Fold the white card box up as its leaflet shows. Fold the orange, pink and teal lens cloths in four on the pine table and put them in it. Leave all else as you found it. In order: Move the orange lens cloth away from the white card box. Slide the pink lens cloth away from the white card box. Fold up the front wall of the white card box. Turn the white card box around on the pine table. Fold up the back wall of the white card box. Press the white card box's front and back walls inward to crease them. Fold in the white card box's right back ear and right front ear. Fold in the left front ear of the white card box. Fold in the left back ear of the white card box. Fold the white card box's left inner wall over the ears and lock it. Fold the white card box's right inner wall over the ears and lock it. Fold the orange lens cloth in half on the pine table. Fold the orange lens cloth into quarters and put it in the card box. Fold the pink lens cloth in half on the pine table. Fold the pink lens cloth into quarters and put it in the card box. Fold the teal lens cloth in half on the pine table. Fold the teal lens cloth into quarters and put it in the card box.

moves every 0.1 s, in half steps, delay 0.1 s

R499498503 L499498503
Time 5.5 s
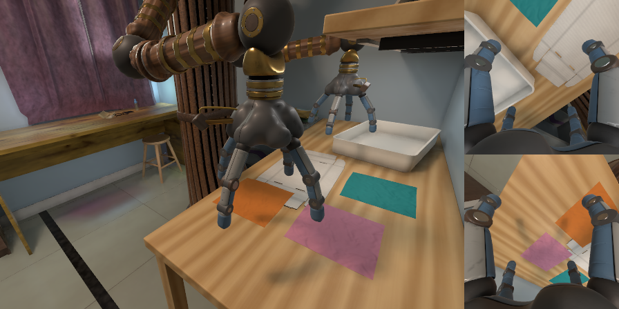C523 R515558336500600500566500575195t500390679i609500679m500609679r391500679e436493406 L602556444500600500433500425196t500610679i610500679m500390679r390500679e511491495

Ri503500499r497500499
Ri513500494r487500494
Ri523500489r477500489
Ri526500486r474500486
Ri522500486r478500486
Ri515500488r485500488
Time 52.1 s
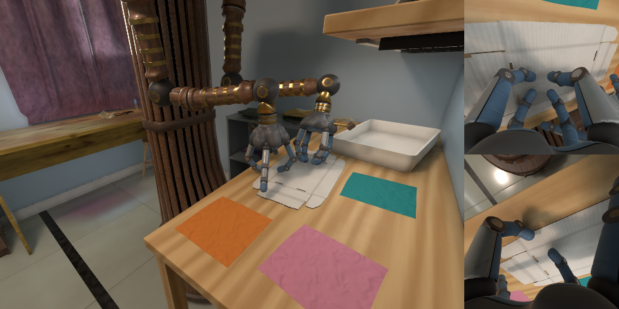C523 R533590416508600497595491471044t500468663i646500658m500532663r354500658e433524462 L573587431475591467516470406039t500530679i529500679m500471679r470500679e501522506

R495498513501488497500e487500501
R496500515501486497500
R497500514499486498500 Li516494505m507482505
R498500516499484498500
R500500515500482496500
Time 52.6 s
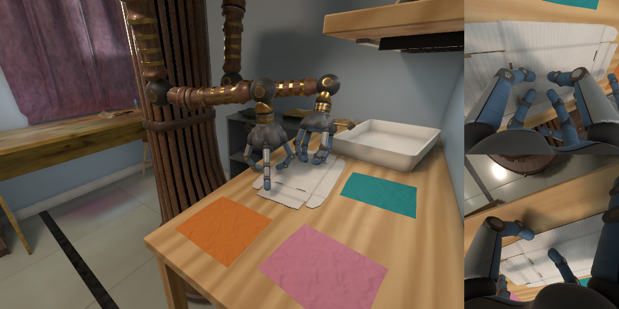C523 R533590420511599498598489484044t500468663i646500658m500532663r354500658e430524463 L573587431475591467516470406040t500530679i530500679m500470679r470500679e501522506

R502500514500482496500
R503500512499482498500
R505500511499482498500 Li516495506
R504502509500482496500
R504502509500484496500
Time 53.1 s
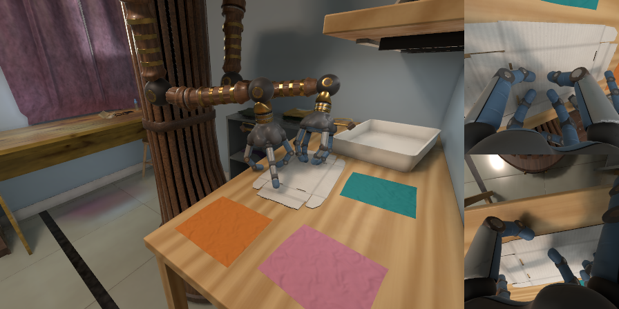C523 R534591423514599500599486501044t500468663i646500658m500532663r354500658e428523464 L573587431475591467516470406040t500530679i530499679m500470679r470500679e501522506

R504504509499486498500
R504508505499490498500
R503508503 Lm506483506
hold
hold
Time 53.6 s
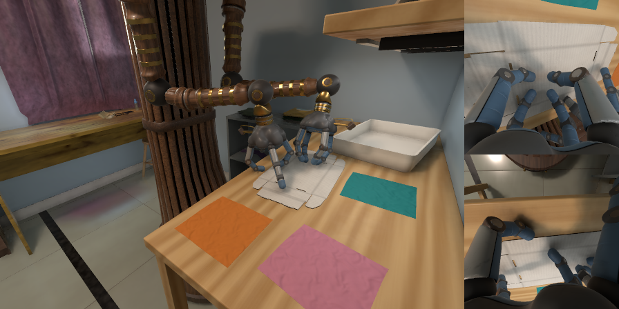C523 R535592424516599501598484509044t500468663i646500658m500532663r354500658e428523464 L573587431475591467516470406040t500530679i530499679m500470679r470500679e501522506

R500500500
Li517496506
hold
hold
hold
R500502500
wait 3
R500502500
R502502499
R504502498500498500500t500499501 Li517497506
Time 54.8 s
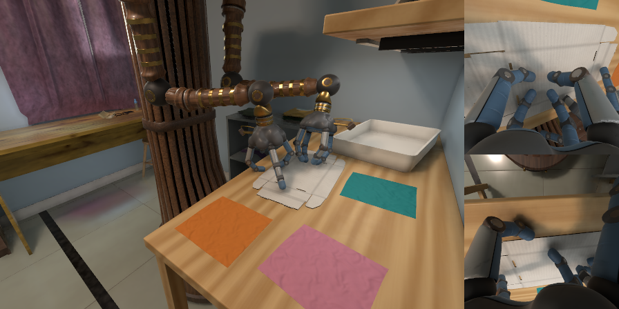C523 R535593424516599501598484508043t500469662i646500658m500532663r354500658e428524463 L573587431475591467516470406040t500530679i530500679m500470679r470500679e501522506

R504502498
R504500498 Lm505483507
R504500498
R504500498
R504500498t500499501 Lm505482506
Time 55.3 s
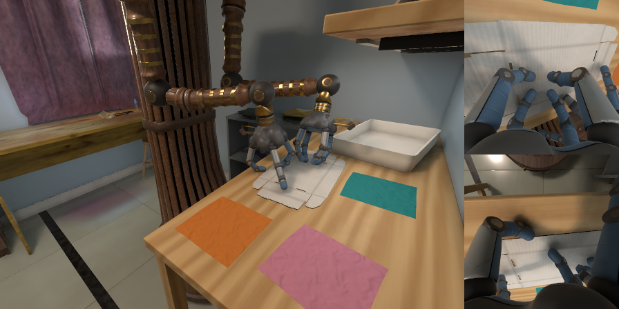C523 R536593424515599501598485509044t500468663i646500658m500532663r354500658e429524462 L573587431475591467516470406039t500530679i530500679m500471679r470500679e501522506

R503502497
R503502497 Lm505481506
R505500496
Rt500500501
R504502494
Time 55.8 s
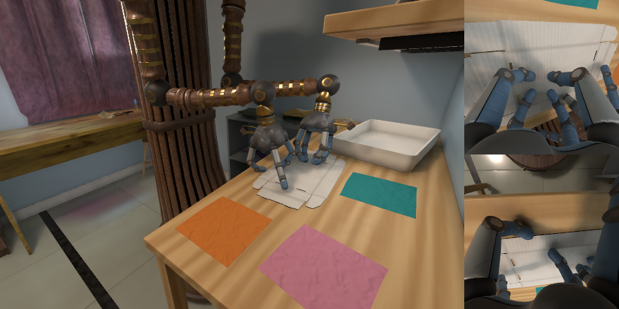C523 R537592424515599501598485509045t500467663i646500658m500532663r354500658e430524461 L573587431475591467516470406039t500530679i530500679m500471679r470500679e501522506

R504502494 Lm504480506
Rt500501500 Li516496506
Rt500502500
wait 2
R502498499500500500500t500503500
R503496497 Lm504479506
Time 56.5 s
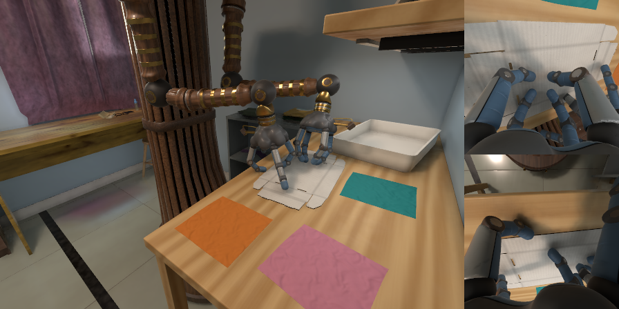C523 R537592423515599501598485509045t500467664i646500658m500532663r354500658e430524461 L573587431475591467516470406039t500530679i530500679m500471679r470500679e501522506

R505494496t500503499
R505492496
R503490497t500504497 L497520503
R503490497t500505496
R505490496
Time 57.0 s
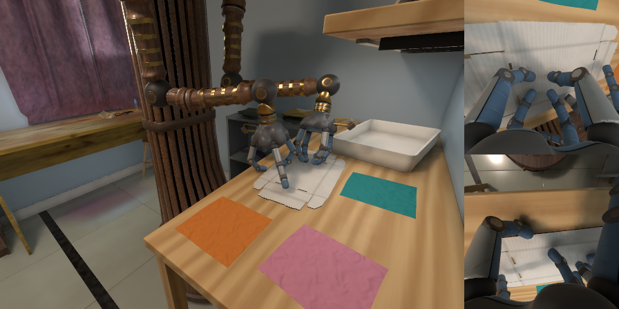C523 R537591423515599502598485508045t500467664i646500658m500532663r354500658e430524460 L573587430475591467516470406039t500530679i530500679m500471679r470500679e501522506

R506490498 Lm504479506
Rt500499500
Rt500498501
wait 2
L497518503
L497514503
L497510503i517497506m504479506
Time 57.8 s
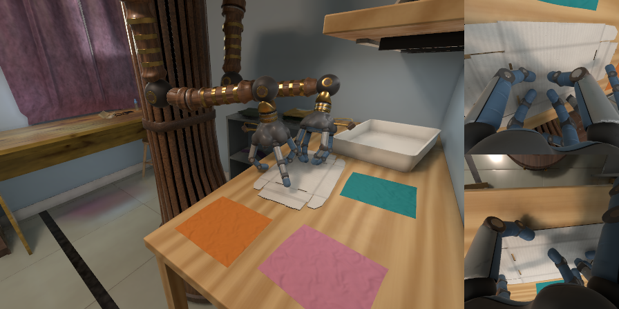C523 R538589422515599501598485509043t500469662i646500658m500532663r354500658e430524459 L573587430475591467516470406040t500530679i530499679m500470679r470500679e501522506

Rt500499500 L497510503m504479506
L498510505i516498505
L498508505
L500508504m502482505
Li514499504m501483505
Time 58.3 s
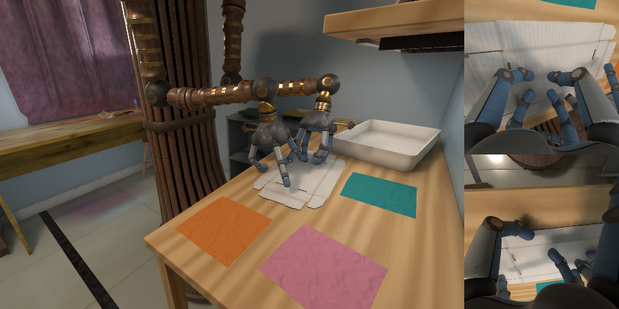C523 R538589422515599502598485509044t500468663i646500658m500532663r354500658e430524459 L572586430474591467516470406044t500530679i533498680m502467680r470500679e500522506

Li512500504m500485505
Lm500486505
Li511500503
Li510500503m499487504
R500500500 Lm499488504
R501500497 L503510501i509500503 B498500500
R505498496 L504508500i508500502m499489504 B497500500
R507498495499500498500 L506508498 B495500500
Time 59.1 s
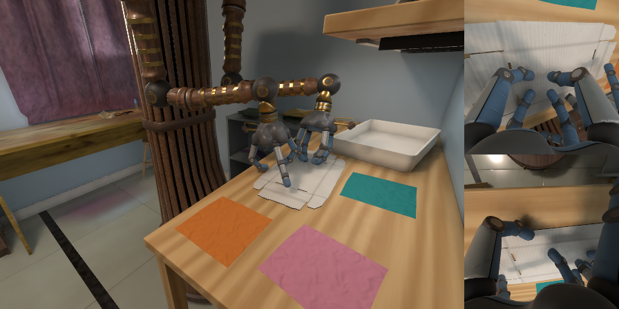C523 R538589422515599502598485509044t500468663i646500658m500532663r354500658e430524459 L573586430474591467516470406043t500530679i533500680m501467680r470500679e501522506

R508498494 L507508495i507500502m499490504 B494500500
R508500492 L508508494m500491503 B493500500
R509500492 L509508492i505499502 B492500500
R512500488 L513508490m499491503 B491500500
R516500487 L512508488i504498502m499492503 B490500500
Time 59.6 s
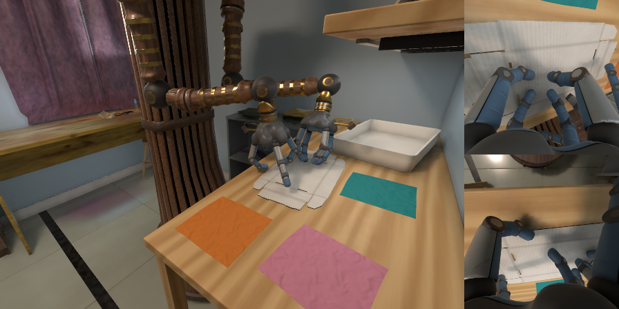C523 R538589422516599501598484509044t500468663i646500658m500532663r354500658e429525458 L573586431474591467516470406042t500530679i533501680m500468680r470500679e501522506

R516500487 L514508487 B489500500
R518498486 L516508487i504498502m500493503 B488500500
R517498484 L517506484i503498502 B488500500
R519500483 L519506483i503497502 B487500500
R521500482 L520508481i503497501m501494503 B486500500
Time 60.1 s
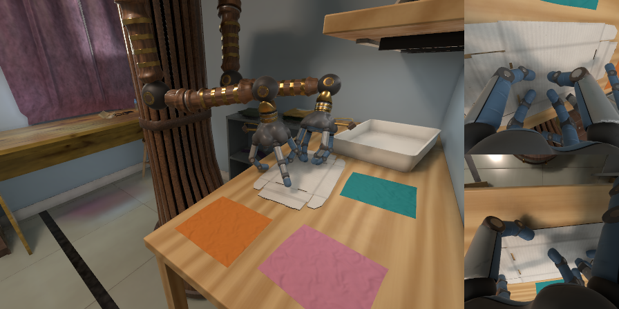C523 R538589422516599501598484509044t500468663i646500658m500532663r354500658e429525454 L573586431474591467516470406042t500530679i532501680m499468680r470500679e499519503

R522498480 L520506481i503497501m501494502 B485500500
R522498480 L520506481i503497501m502495502 B484500500
R524498479 L522506480i502497501 B484500500
R524498481 L522506480m502496502 B484500500
R524498481 L524506479i501497501 B484500500
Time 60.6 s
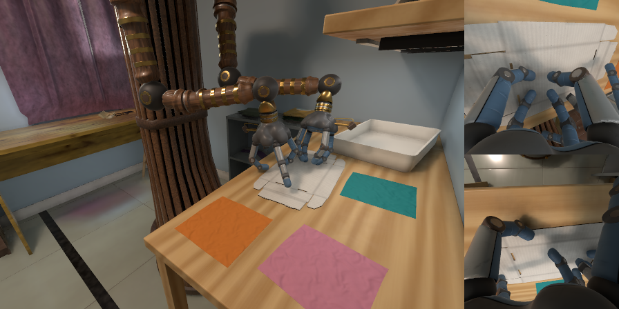C523 R538589422516599501598484509044t500468663i646500658m500532663r354500658e427525450 L573586431474591467516470406042t500530679i532501680m499468680r470500679e498515499

R524500479 L523506477m503497502 B483500500
R525500478 L523506477i501497500 B483500500
R524498479 L523506477m503498501 B483500500
R524498479 L524506479i501497500m503498501 B483500500
R524500479 L524506479 B483500500
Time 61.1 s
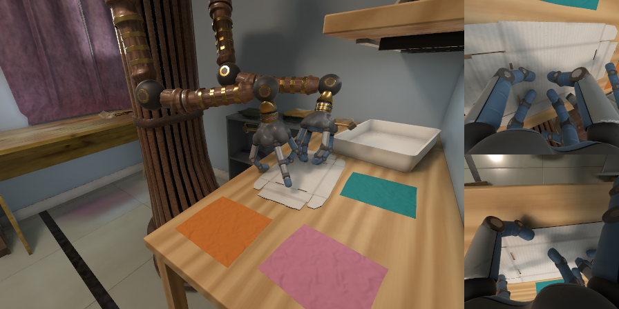C523 R538589422516599501598484509044t500468663i646500658m500532663r354500658e426523446 L573586431474591467516471406041t500530679i530499679m499469679r470500679e497511497

R524500479 L524506479m504498501 B484500500
R524498479 L524504479i501498501 B485500500
R523498482 L522506480m504498501 B485500500
R523498482 L522504480 B485500500
R521498482 L521504482 B486500500
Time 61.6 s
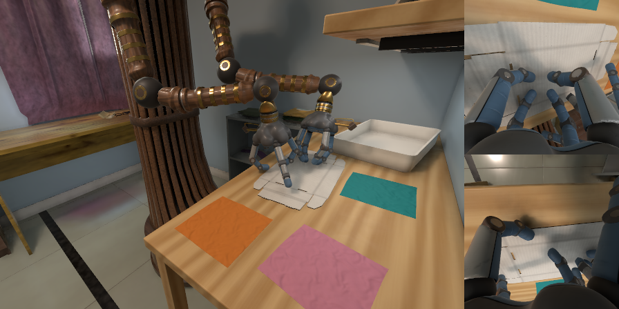C523 R539589422515599501598484509044t500468663i646500658m500532663r354500658e426521444 L573586431474591467516471406041t500530679i529499679m499469679r470500679e498506496

R517498484 L519504483i502500501m504498501 B486500500
R517498484 L517504484 B487500500
R516500487e520488470 L515504485m505498501 B488500500
R516498487 L514504487 B489500500
R514498487 L515504489i502501501 B490500500
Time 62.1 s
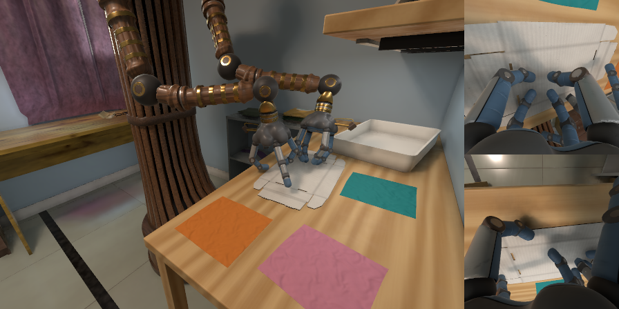C523 R538589422516599501598484509044t500468663i646500658m500532663r354500658e425518442 L573586431474591467517470406040t500530679i529499679m500470679r470500679e498502497

R513498490 L513504490m504498501 B492500500
R511500491 L511504491 B493500500
R508500492 L509504492i503500502 B493500500
R506498493 L508504492i503501502 B494500500
R505498496 L505504496i504501502 B496500500
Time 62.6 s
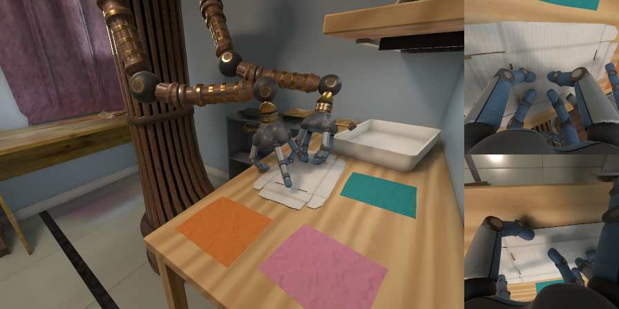C523 R538589422516599501598484509044t500468663i646500658m500532663r354500658e425516442 L573587431474591467517471406039t500530679i529499678m500471679r470500679e499500498

R504498498 L501504497m503497502 B497500500
R502500499 L502504499
hold
L498502501
Li505500502
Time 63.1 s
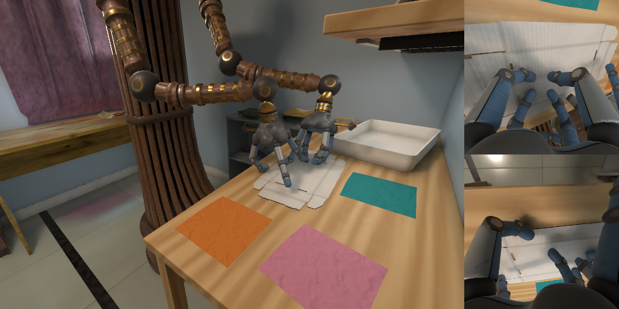C523 R538589422516599501598484509044t500468663i646500658m500532663r354500658e425516442 L573586431474591467517470406039t500530679i529500679m501471679r470500679e499500498

L498504501m502496502
hold
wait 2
Re507500506
Lm501496501
Re508502514
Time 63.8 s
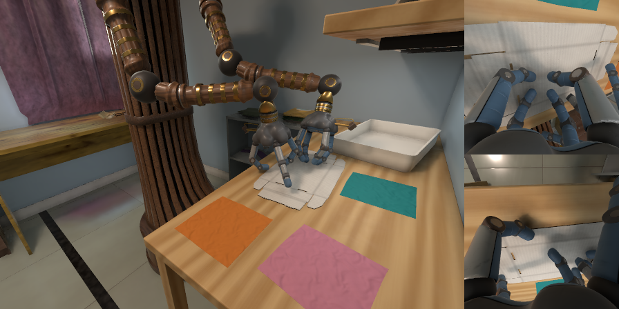C523 R538589422516599501598484509044t500468663i646500658m500532663r354500658e425516443 L573586431474591467517471406039t500530679i529500679m501471679r470500679e499500498

R498498501 Li505500501m501495501
R494494507499504498500e500506520 L493504505
R489490509498508496500e490510526 L489504509m501496502
R482490514498508496500 L486504513i505500502
R482488514498510496500 L484504513
